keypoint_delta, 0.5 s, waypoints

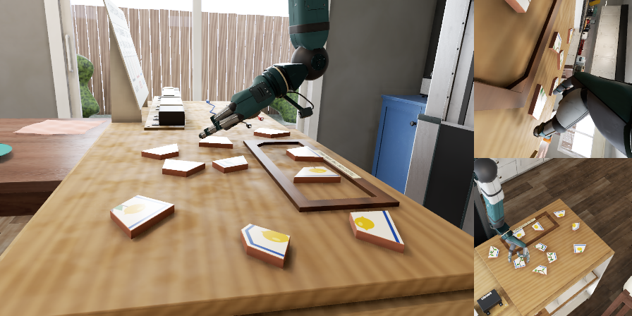R -37 152 699, -69 63 36, -46 0 -89, 55, tips 15 -1 124, 15 94 125, 6 43 74. Camera 203, 1 29 96, 100 -3 0

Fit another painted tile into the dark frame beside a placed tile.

R501521499494499489506499513t500507500i500488500m500500499
